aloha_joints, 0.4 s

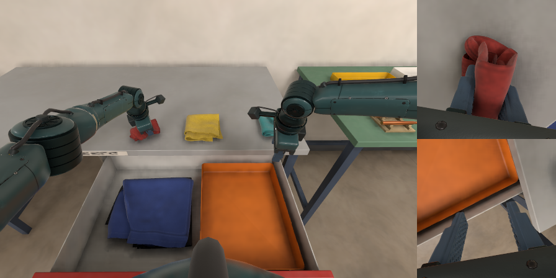R joints 99 40 -113 99 79 -67 -18, 520 -199 286, 25 -5 -97, 95 -16 25, 48. L joints 76 10 -98 20 90 -52 -55, 715 233 199, 38 0 -93, -86 -38 -35, 23. Torso joints 401. Base. Head 0 43. Camera 112 0 709, 73 0 -68, 0 -100 0
[1.328, 0.177, -1.704, 0.351, 1.567, -0.907, -0.961, 0.21, 1.723, 0.706, -1.977, 1.735, 1.380, -1.172, -0.316, 0.44, 0.401, 0.000, 0.000, 0.000, -0.001, 0.751]

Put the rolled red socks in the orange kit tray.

[1.362, 0.246, -1.724, 0.493, 1.536, -0.925, -0.874, 0.20, 1.723, 0.706, -1.977, 1.735, 1.380, -1.172, -0.315, 0.44, 0.400, 0.000, 0.000, 0.000, -0.001, 0.750]
